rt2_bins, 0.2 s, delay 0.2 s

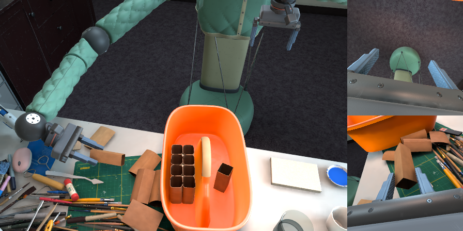R 990 -362 79, -1 89 -46, 100 1 0, 44. L 579 133 287, 0 0 -100, 0 -100 0, 110. Camera 1423 -26 797, -66 -13 -74, -20 98 0

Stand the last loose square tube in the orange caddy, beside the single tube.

0 128 128 139 128 128 128 156 128 128 128 128 128 128 0
